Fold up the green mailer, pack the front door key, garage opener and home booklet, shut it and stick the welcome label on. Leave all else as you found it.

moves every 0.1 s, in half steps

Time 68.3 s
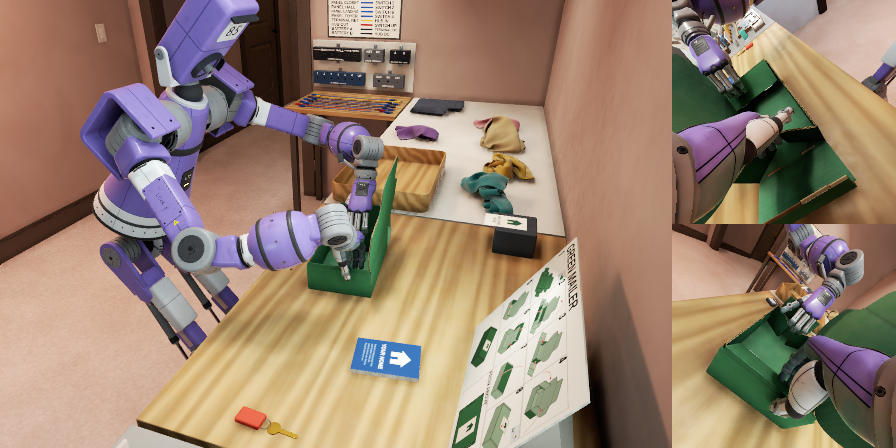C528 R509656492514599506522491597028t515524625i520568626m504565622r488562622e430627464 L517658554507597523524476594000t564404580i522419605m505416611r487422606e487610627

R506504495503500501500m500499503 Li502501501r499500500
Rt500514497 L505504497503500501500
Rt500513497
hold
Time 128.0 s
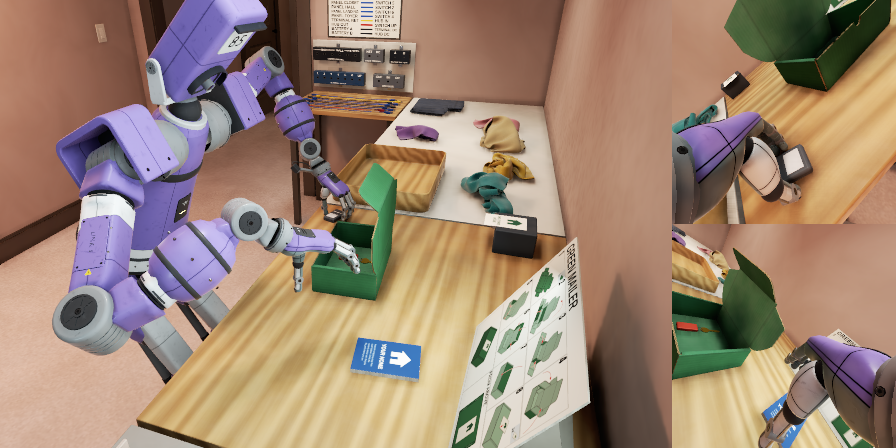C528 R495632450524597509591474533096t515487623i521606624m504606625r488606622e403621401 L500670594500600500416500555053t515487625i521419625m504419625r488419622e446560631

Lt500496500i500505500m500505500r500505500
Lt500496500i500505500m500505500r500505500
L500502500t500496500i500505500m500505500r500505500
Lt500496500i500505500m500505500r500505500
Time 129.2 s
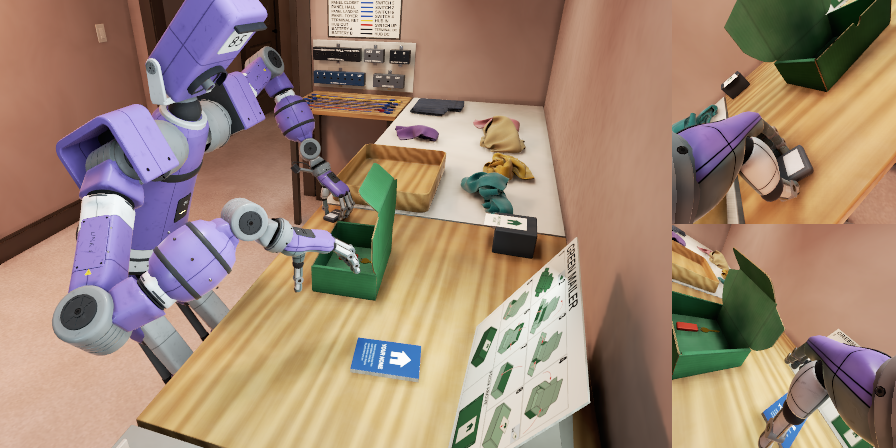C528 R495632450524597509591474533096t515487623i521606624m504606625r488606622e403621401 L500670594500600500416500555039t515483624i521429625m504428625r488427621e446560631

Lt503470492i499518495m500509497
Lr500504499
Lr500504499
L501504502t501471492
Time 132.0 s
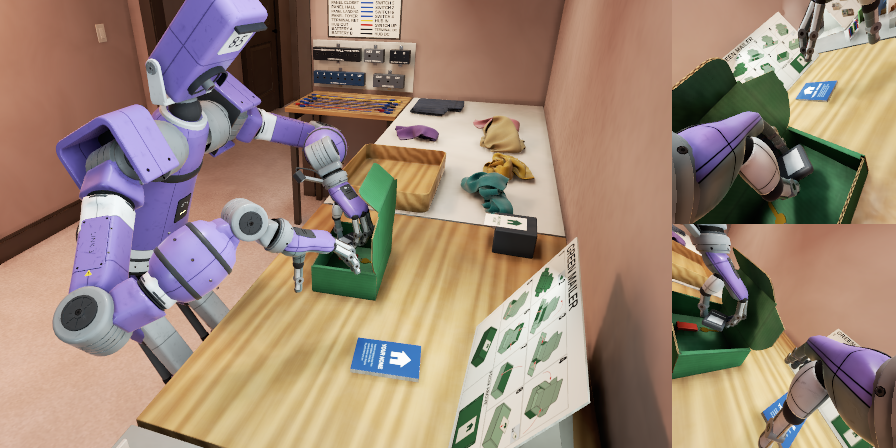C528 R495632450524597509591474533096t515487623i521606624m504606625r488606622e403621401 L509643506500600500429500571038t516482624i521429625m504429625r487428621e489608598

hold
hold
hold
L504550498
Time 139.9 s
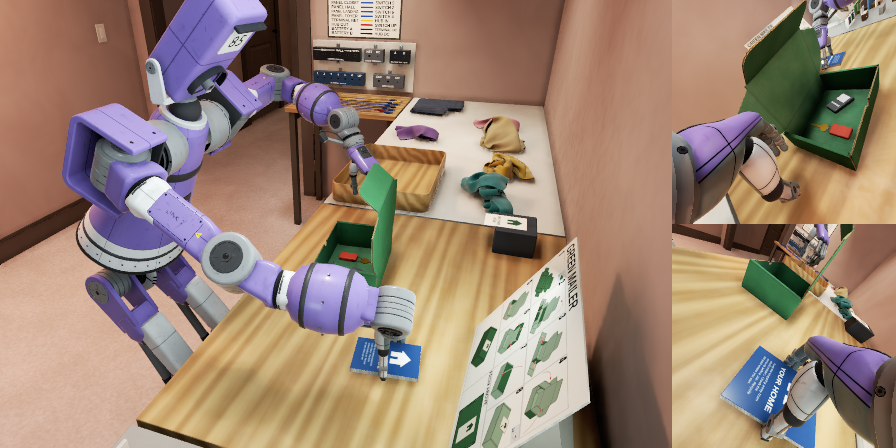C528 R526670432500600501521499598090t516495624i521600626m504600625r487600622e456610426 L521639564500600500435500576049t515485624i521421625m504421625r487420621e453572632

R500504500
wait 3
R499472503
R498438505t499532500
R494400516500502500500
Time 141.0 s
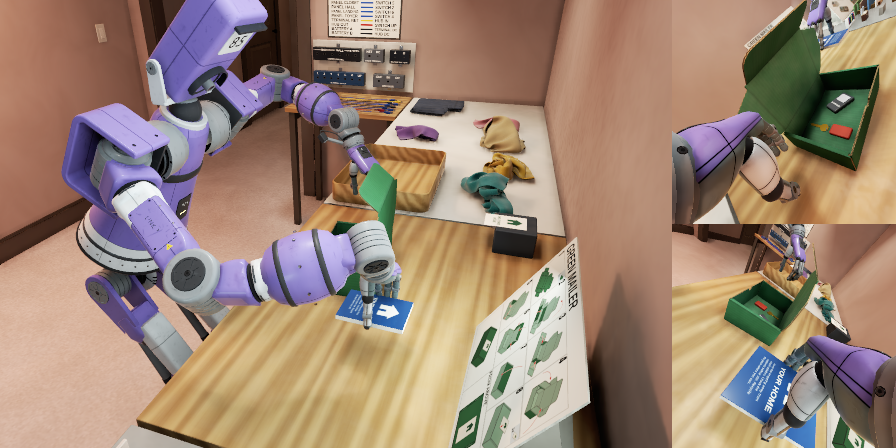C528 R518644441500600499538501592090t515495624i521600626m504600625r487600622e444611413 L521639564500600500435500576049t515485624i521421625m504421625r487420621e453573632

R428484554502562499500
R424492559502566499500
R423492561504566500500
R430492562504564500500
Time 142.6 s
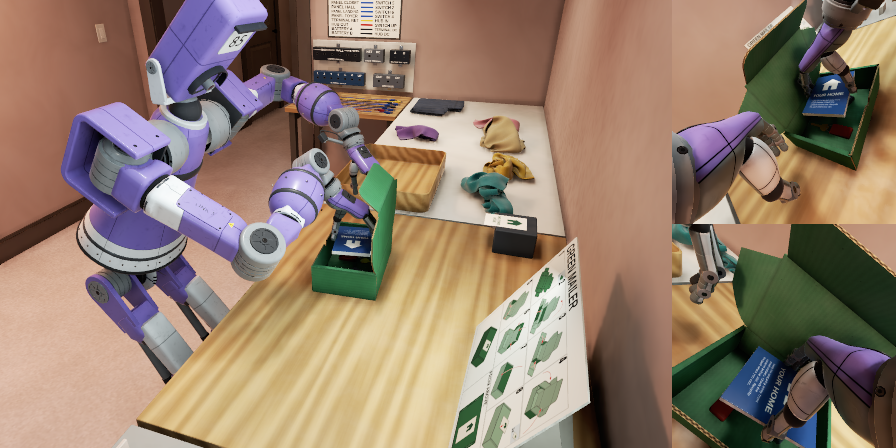C528 R513650517500600500599500483090t514495624i521600626m504600625r488600622e462620452 L521639565500600500435500576049t515485624i521421625m504421625r487420621e453572632

R509600509502502499500e487522500
R504580498r500495501e482526495
R501554497t501524501i499488502m500491500r500496501
R499526498t500508501i500496501m500497500r500499500
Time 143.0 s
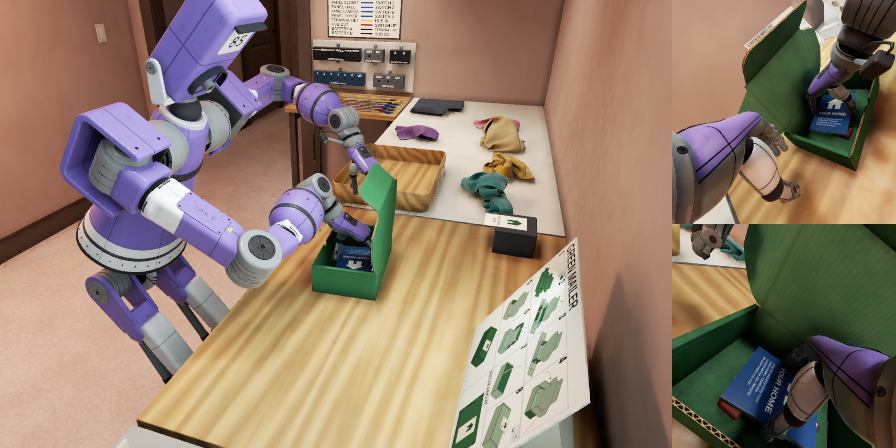C528 R514665518500600500599500483090t515495624i521600626m504599625r488600622e459624452 L521639564500600500435500576049t515485624i521421625m504421625r487420621e453572632

Rt500499500i500501500m500501500r500501500
Ri500502500m500502500r500502500
Rt500499500m500502500r500502500
Rt500499500i500502499m500502500r500503500
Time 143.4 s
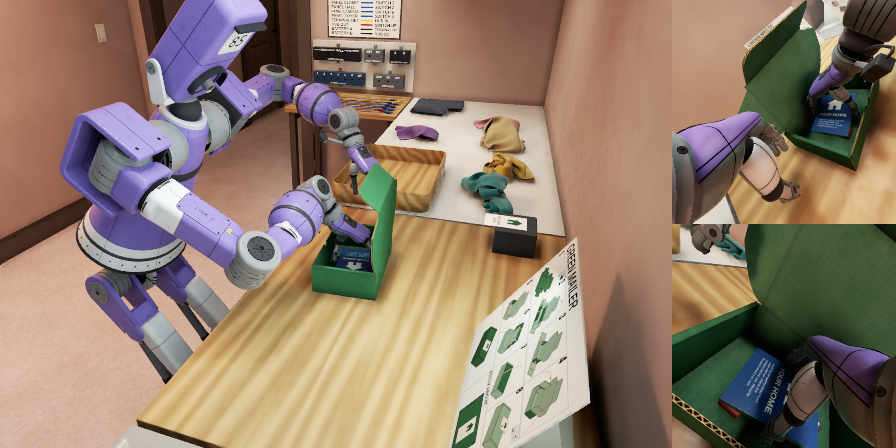C528 R514665518500600500599500483095t515492624i521601626m504602625r488602622e459625452 L521639564500600500435500576049t515485624i521421625m504421625r487420621e453572632

Rt500496499i500503499m500505500r500505500
Rt500495499i500504499
Ri500506498r500503500
Rt500499500i500504499
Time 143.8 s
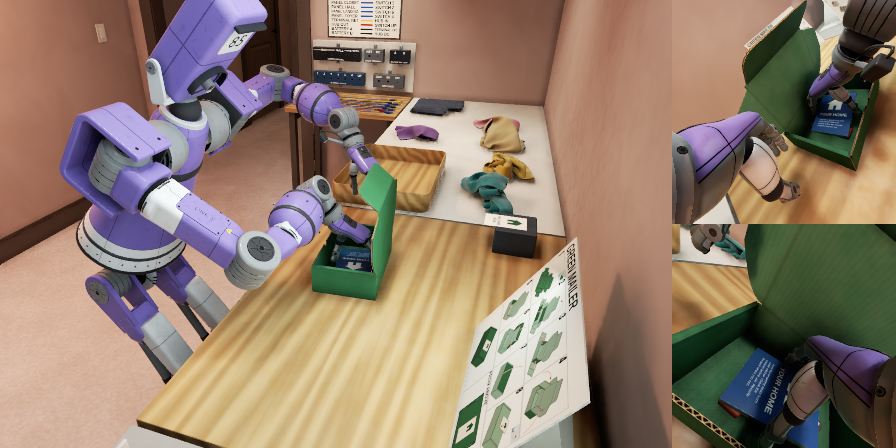C528 R514665517500600500599500483096t515487623i521606624m504606625r488607622e459625452 L521639564500600500435500576049t515485624i521421625m504421625r487420621e453572632

hold
hold
hold
hold
R496446502
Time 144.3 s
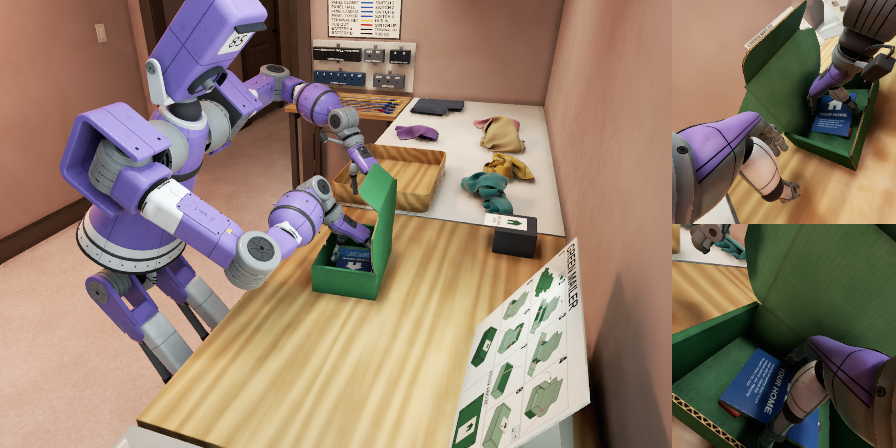C528 R514665517500600500599500483096t515488623i521605625m504606625r488607622e459625452 L521639564500600500435500576049t515485624i521421625m504421625r487420621e453572632

R493394499t500502501i500497501m500497500r500497500e527460500
R488380488t500508501i500491501m500492500r500492500e529452491
R482398467t500511501i500488500m500488500r500488500e525446468
R474436431t500512501i500490500m500488500r500489500e510436422
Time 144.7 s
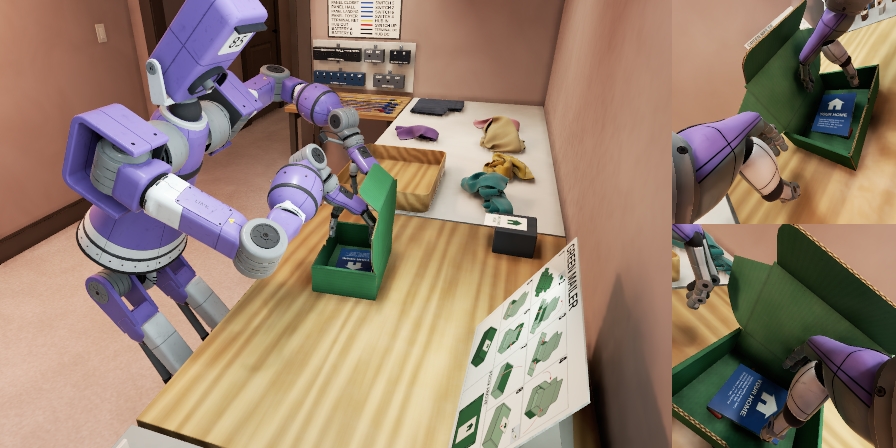C528 R511642513501600501599499483083t515497624i521593626m504597625r488597622e463616449 L521639564500600500435500576049t515485624i521421625m504421625r487420621e453573632

R464466397t500512500i500491499m500488500r500488500e491428383
R458484376t500512500i500488500m500488500r500488500e462446370
R454490371t500511500i500489500m500488500r500488500e439472376
R456490370t500504500i500498500m500499500r500493500e419484381
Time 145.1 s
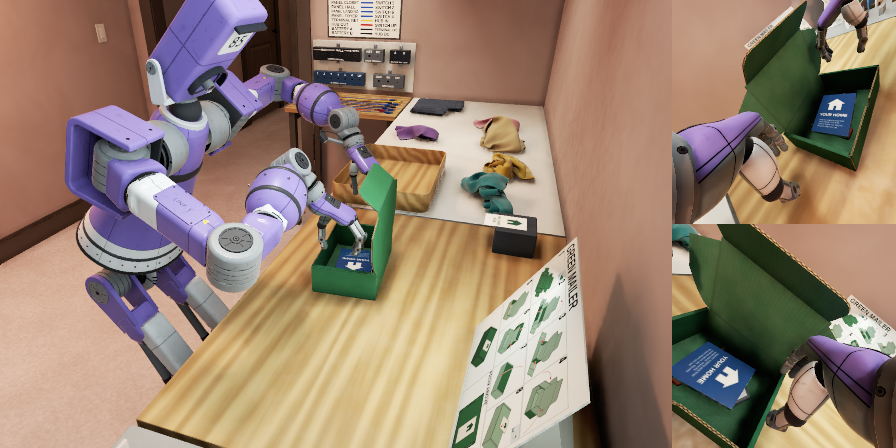C528 R502639488501600501599499483056t515510625i521581625m504582625r488583622e457606424 L521639564500600500435500576049t515485624i521421625m504421625r487420621e453572632

R461490372498498501500t501513499i500494499m500497499r500496500e407484389
R477490373499492498500t500502500i500498500m500497500r500498500e395486400
R497492373499486494500t500505500i500495500m500496500e384486409
R516494375500480491500t501514498i500491499m500492499e382478424
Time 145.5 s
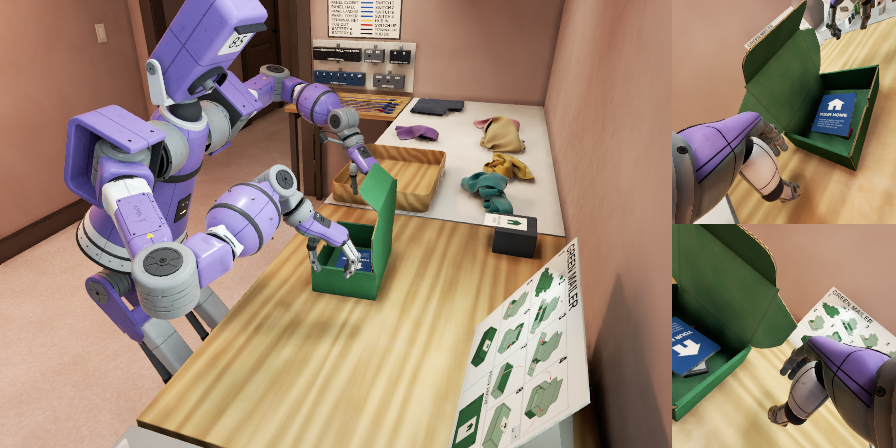C528 R499637462504600500599496491048t515516624i521578625m504580625r488580622e435603403 L521639564500600500435500576049t515485624i521421625m504421625r487420621e453573632

R529492375500474487500t500499500i500501500m500499500e386470437
R535492375501472484500t500496500e395468452
R537494369501470484500
R536492372501470484500
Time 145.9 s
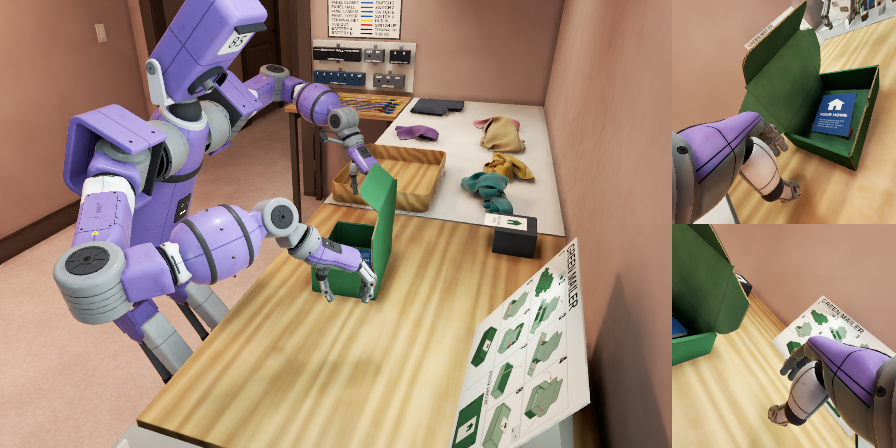C528 R507635435514599503598486511049t515515624i521579625m504579625r488580622e414597392 L521639564500600500435500576049t515485624i521421625m504421625r487420621e453572632

R537494374501472484500
R540492370501472484500
R537492378501474484500
R523494423501484488500
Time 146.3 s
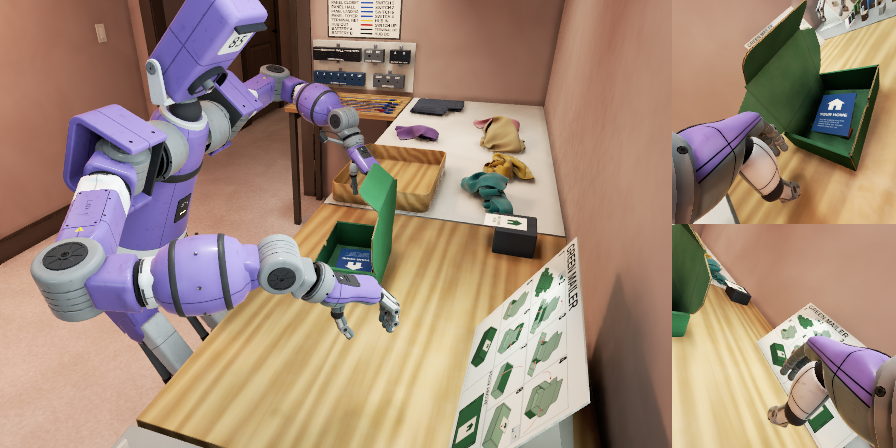C528 R515634410524597508592475529050t515515624i521579625m504579625r488580622e408594390 L521639564500600500435500576049t515485624i521421625m504421625r487420621e453573632

R508500474
R500502500499498498500
hold
hold
R500500500
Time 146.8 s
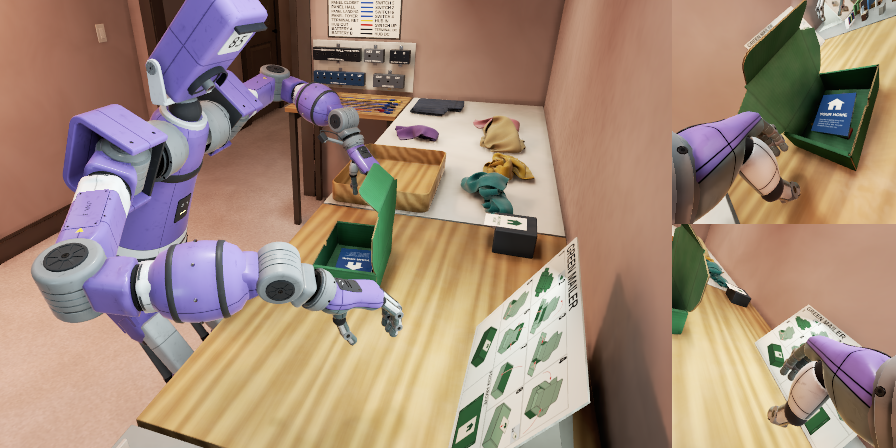C528 R515634409525596509592474530050t515515624i521579625m504579625r488580622e408595391 L521639564500600500435500576049t515485624i521421625m504421625r487420621e453573632

B499502499
B498506497
B496512495
B494517493
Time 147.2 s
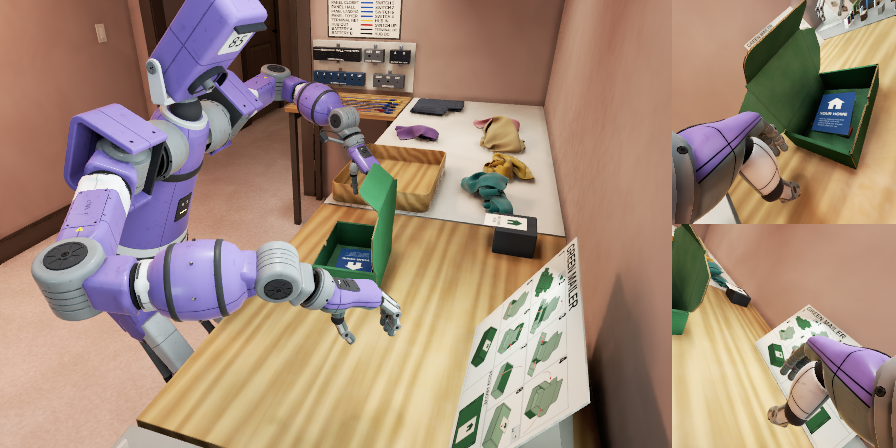C528 R514634410525596509592474530050t515515624i521579625m504579625r488580622e407594393 L521639566500600500436500577049t515485624i521421625m504421625r487420621e454573634

B492521491
B491525489
B490528488
B489531486
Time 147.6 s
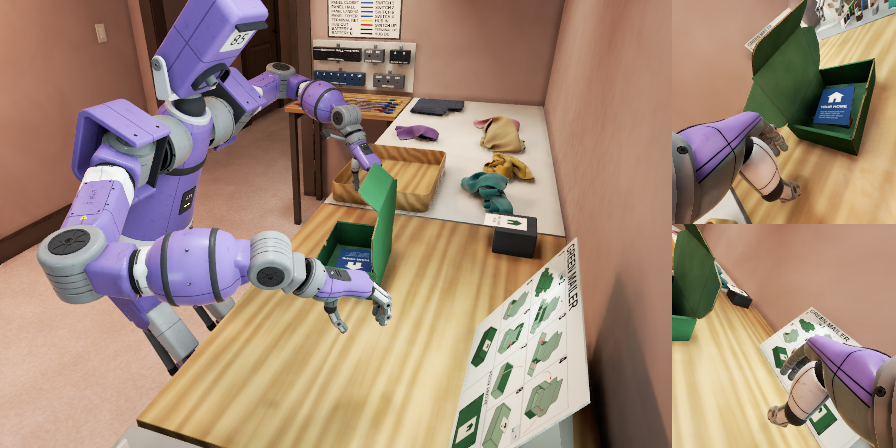C528 R511634418525596508593474527050t515515624i521579625m504579625r488580622e403595403 L522639573500600500438500579049t515485624i521421625m504421625r487420621e457573643

B488534485
B488537484
B487538484
B487539483
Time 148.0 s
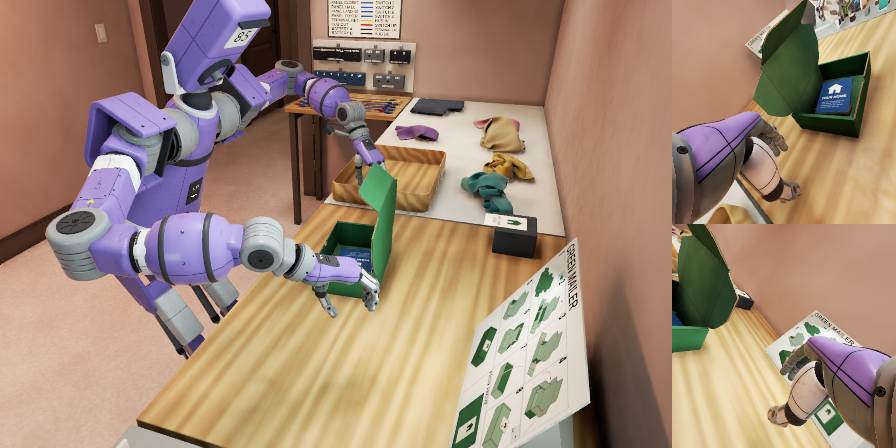C528 R507634429526596506594474523050t515515624i521579625m504579625r488580622e398595419 L525639583500600500442500581049t515485624i521421625m504421625r487420621e463573655

B487539483
B487539483
B486539483
B487537483
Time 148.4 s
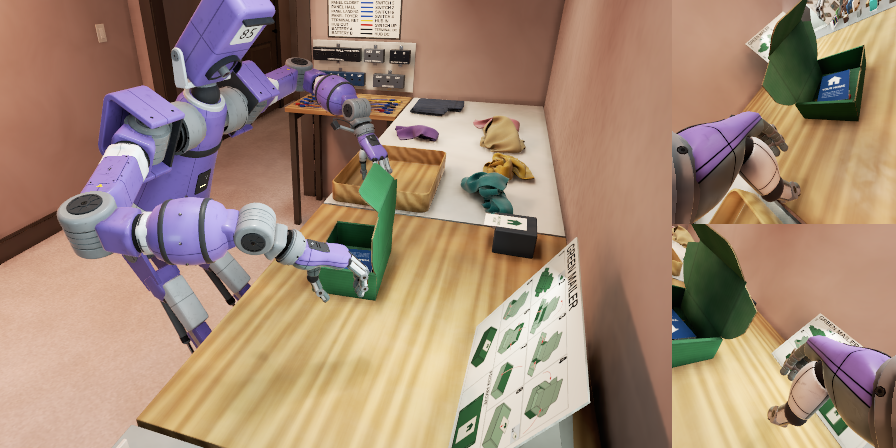C528 R503634440526596505595474518050t515515624i521579625m504579625r488580622e394595436 L529639593500600500446500584049t515485624i521421625m504421625r487420621e470573669

B488535485
B489532486
B490528488
B491525489
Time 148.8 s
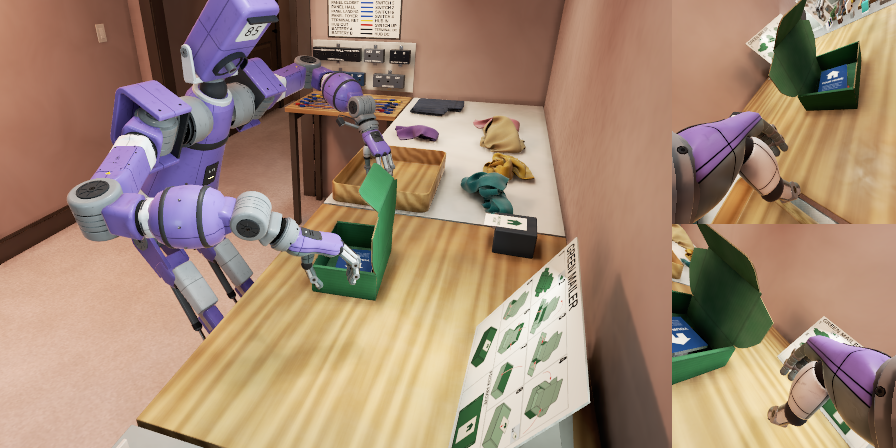C528 R499634450526596504595474514050t515515624i521579625m504579625r488580622e391595451 L532639602500600500450500586049t515485624i521421625m504421625r487420621e476573680

B493521491
B494516492
B496512494
B497507497
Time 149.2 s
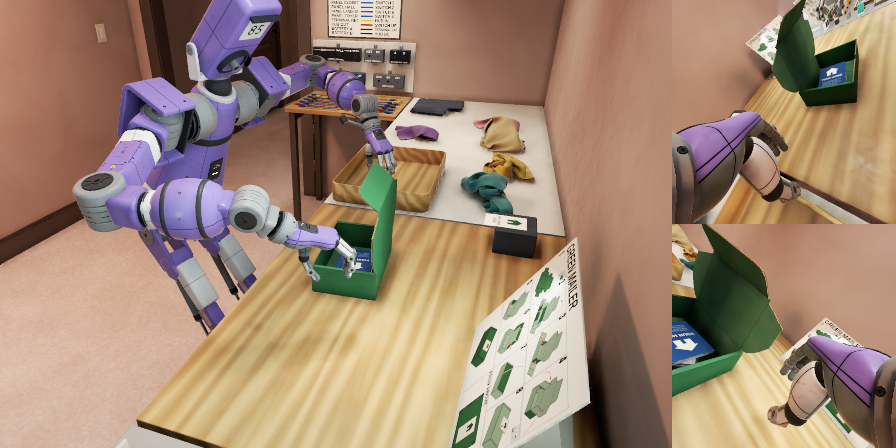C528 R498634456526596503596474512050t515515624i521579625m504579625r488580622e389595459 L534639607500600500452500588049t515485624i521421625m504421625r487420621e480573686

hold
hold
hold
hold
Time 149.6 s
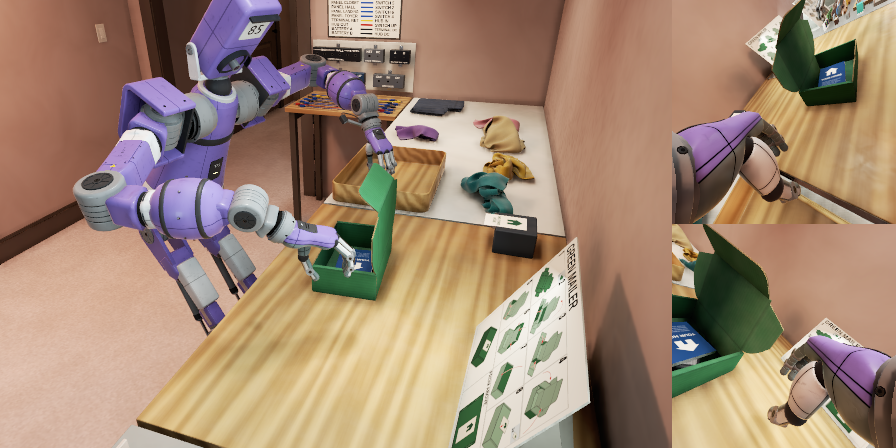C528 R497634456526596503596474512050t515515624i521579625m504579625r488580622e389594459 L534639607500600500452500588049t515485624i521421625m504421625r487420621e480573687

hold
hold
hold
R554492495499502496500 L523490458492488493500
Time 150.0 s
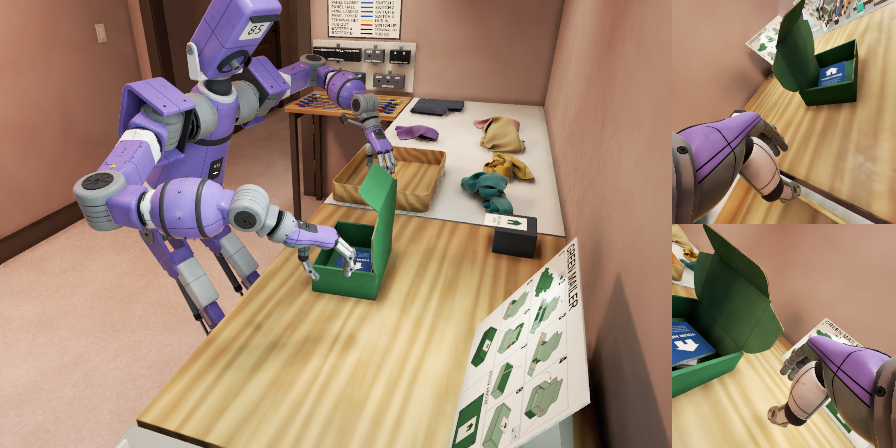C528 R498634456526596503596474512050t515515624i521579625m504579625r488580622e389594459 L534639607500600500452500588049t515485624i521421625m504421625r487420621e480573687

R608482491501504492500 L546480418485474486500
R637478492502506489500 L559478398482470483500
R632476493500508487500 L561476394482468483500
R592478503498520477500 L558472397480468483500
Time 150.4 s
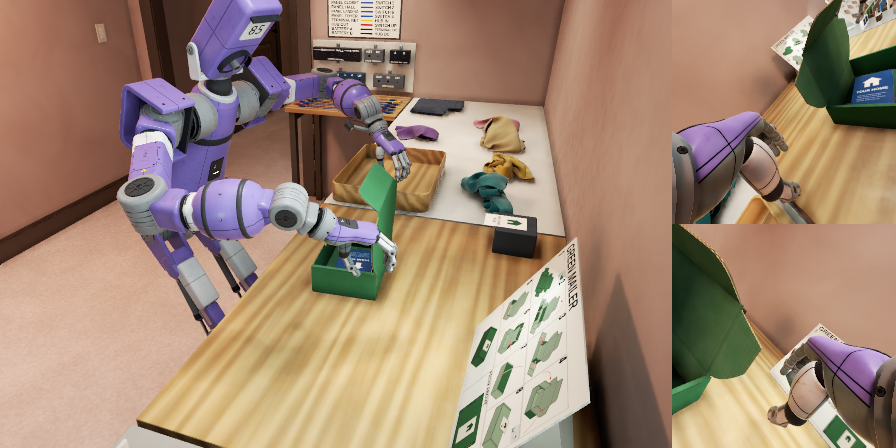C528 R522630455533594504594467508050t515515624i521579625m504579625r488580622e411598462 L545635589511599490437514576049t515485624i521421625m504421625r487420621e492584679

R551480514495530464500 L554472399480468483500
R519484526497532460500 L544476415482472483500
R508486531498528461500 L536480428485476484500
R506488528497526462500e482596533 L532484436488478484500e534540442
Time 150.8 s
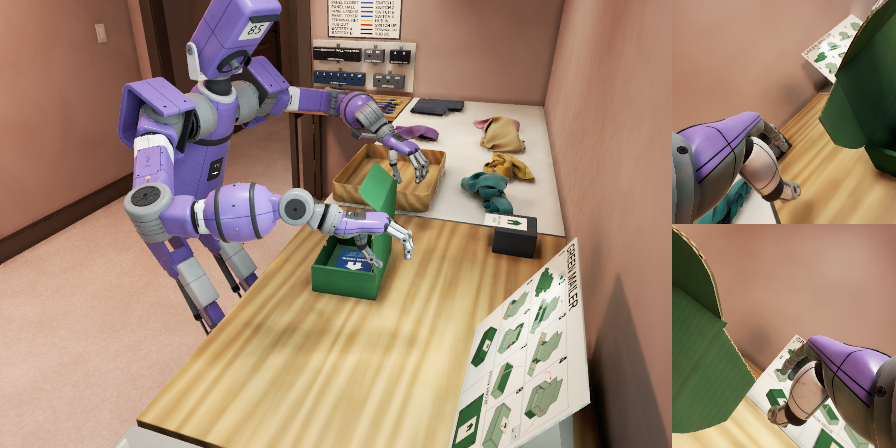C528 R530626459555583493583445490050t515515624i521579625m504579625r488580622e409605464 L555630570524595482425530559049t515485624i521421625m504421625r487420621e502597666

R502492516496520475500e494584535 L520486447486474478500
L503486458482466466500
R499498498500504497500 L491484464479462458500
L486484468479462458500
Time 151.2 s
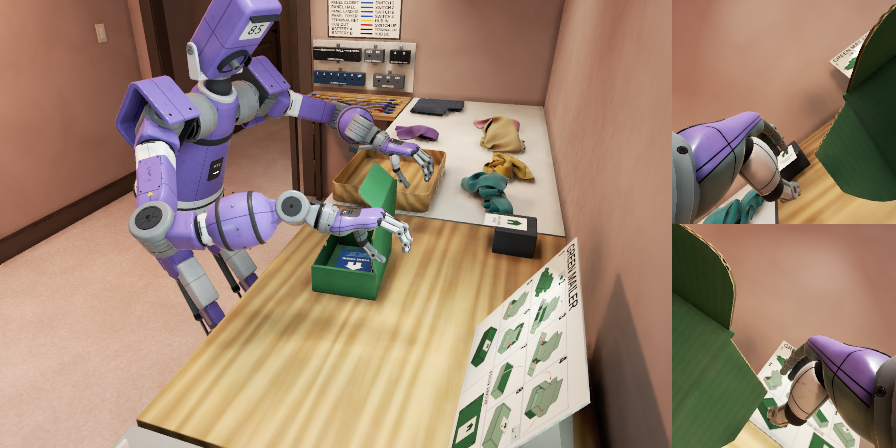C528 R530624460563577486575436484050t515515624i521579625m504579625r488580622e408615468 L558626561547585479423552537049t515485624i521421625m504421625r487420621e506607655

L489490478484472469500
hold
L500500500
hold
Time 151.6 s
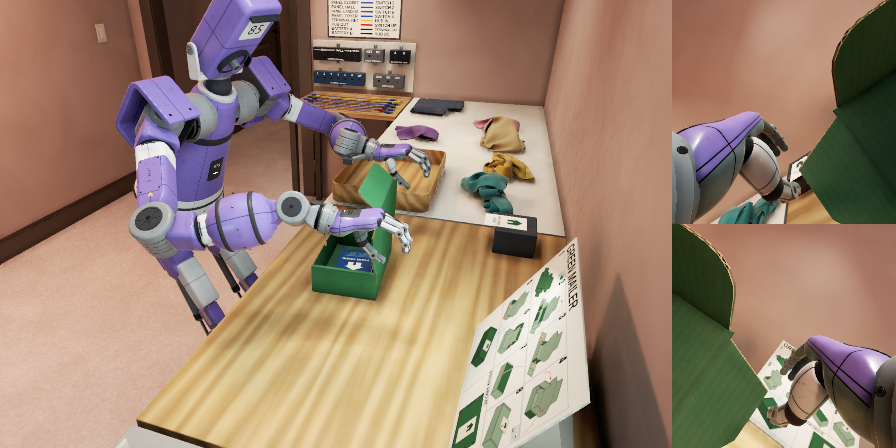C528 R530624460563577486575436483050t515515624i521579625m504579625r488580622e408616468 L557624558561577480427564524049t515485624i521421625m504421625r487420621e506614649

R501500502 L499500498500500500500
R504502515 L494502485
R505502534 L484504469
R494504539500498500500 L474504469
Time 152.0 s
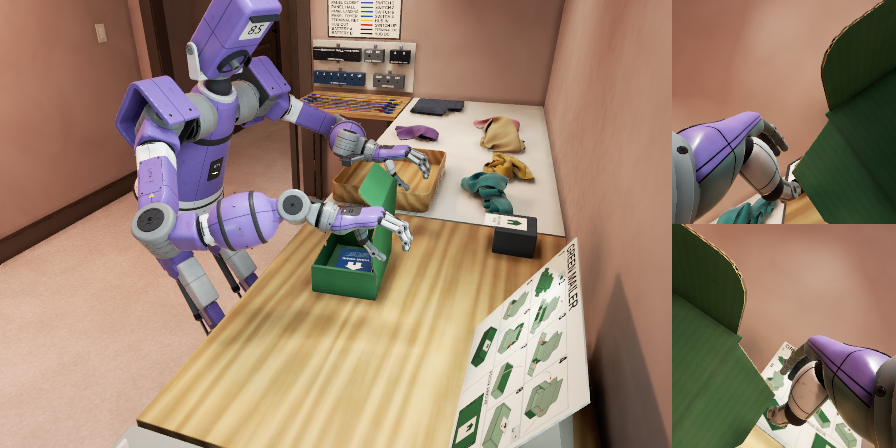C528 R531625464563577486575436483050t515515624i521579625m504579625r488580622e409617469 L556625555561577480427564524049t515485624i521421625m504421625r487420621e506616646

R480506530 L466504485
R470506523 L461506494
R470506527500496500500 L460506493500504500500e498506497
R474506532500490500500 L462506486500510500500t505501500e499502498
